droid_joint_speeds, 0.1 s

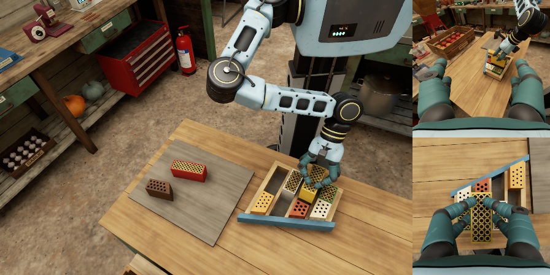R joints 74 36 -102 118 -138 93 30, 444 -141 145, 42 -27 -86, -54 -84 0, 9, tips 19 -15 128, 19 10 127, -19 26 131, -19 -25 131. L joints 34 37 -16 92 107 -82 24, 516 133 340, 8 -93 -36, -99 -4 -12, 112, tips 19 66 131, 19 -66 131, -19 -66 131, -19 66 131. Torso joints 771. Base. Camera 831 -352 824, -64 -11 -76, -3 99 -13

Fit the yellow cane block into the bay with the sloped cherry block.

[-0.01, 0.00, 0.00, -0.01, -0.01, -0.01, 0.00, 0.92, 0.000, 0.000, 0.000, 0.000, 0.000, 0.000, 0.000, 0.000, 0.000, 0.000, 0.000, 0.000, 0.00, 0.00, 0.00, 0.00, 0.00, 0.00, 0.00, 0.00, 0.000, 0.000, 0.000, 0.000, 0.000, 0.000, 0.000, 0.000, 0.000, 0.000, 0.000, 0.000, 0.000, 0.000, 0.000, 0.00]
